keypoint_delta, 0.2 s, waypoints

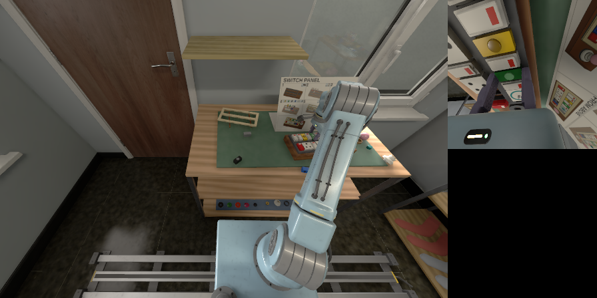R 476 562 589, 0 100 -1, -12 1 99, 41. Base. Camera 637, 0 77 64, 100 0 0

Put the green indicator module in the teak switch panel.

R501502500500501492496499512 B500500500
